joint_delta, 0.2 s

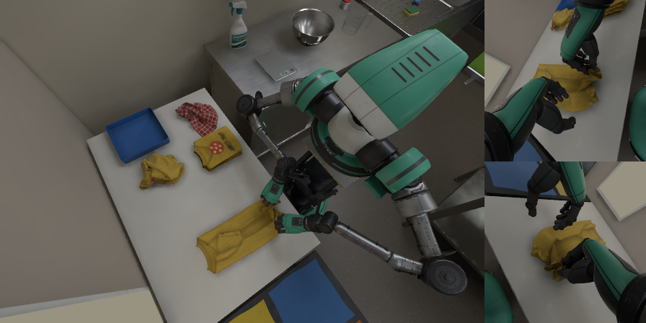R joints 51 39 -80 132 23 -78 58, 337 6 879, -1 -1 -100, 86 51 -1, 0, tips 14 40 125, 22 53 126, 4 51 125, -13 47 122, -28 49 110. L joints 83 73 -102 139 48 -46 37, 347 123 904, -1 0 -100, -73 68 1, 44, tips 15 -17 124, 21 -76 125, 3 -77 126, -13 -77 121, -27 -78 109. Torso joints 291. Base. Camera 658 155 1916, -28 -34 -90, -83 55 5

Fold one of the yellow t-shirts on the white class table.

R475500478502458507514500t506535482i497478490m501491495r500500500l500500500 L475504488503461516505501t500500500i500500500m501500500r500500500l500500500
